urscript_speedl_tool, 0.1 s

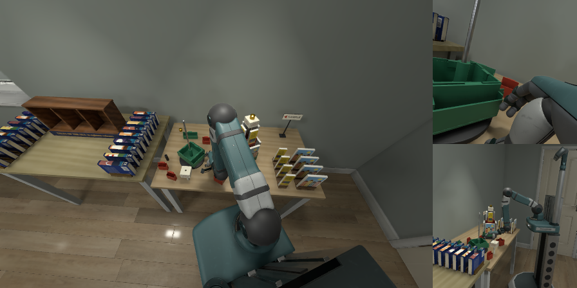R -66 814 533, -43 85 30, 7 -30 95, 49, tips 15 15 124, 22 78 125, 4 79 125. Base. Head -19 50. Camera 873, 0 77 64, 100 0 0

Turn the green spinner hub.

speedl(in_tool([0.000, 0.080, 0.025, 0.12, -0.25, -0.11]), a=5)
rq_move(126)
set_thumb([0.000, 0.000, 0.000])
set_index([0.000, 0.000, 0.000])
set_middle([0.000, 0.000, 0.000])
set_base([0.000, 0.000, 0.00])
set_head([0.00, 0.00])
